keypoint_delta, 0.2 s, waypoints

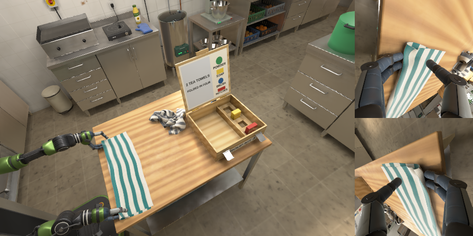R -382 922 188, 49 84 23, -83 53 -16, 48, tips 0 -34 145, 12 29 145, -12 32 146. L -590 922 613, 49 84 24, 61 -52 59, 48, tips 0 34 145, 12 -30 145, -12 -33 147. Base. Camera 952, -8 76 64, 99 11 0

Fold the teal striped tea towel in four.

R495487498503499499493503497t500500500i500510502m500501500 L495488497501500503494504497t500500500i500489501m500499500 B500500500
